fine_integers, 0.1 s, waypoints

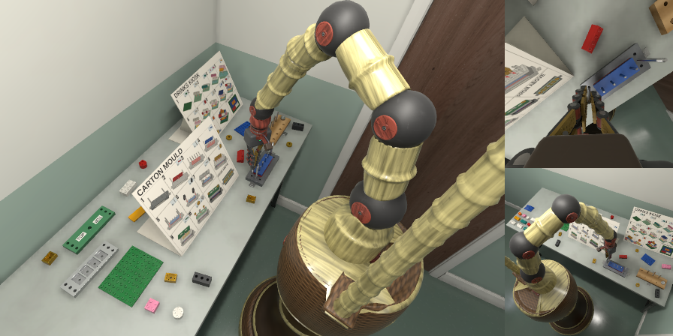R 482 -175 101, -1 0 -100, -44 -90 0, 7. Base. Camera 99 542 993, 31 -58 -75, -81 -58 11
48174,-17523,10070,30582,-7041,-116,652,0,0,0

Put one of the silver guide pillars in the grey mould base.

48273,-17559,10044,30576,-7040,-117,40,-14,34,-1
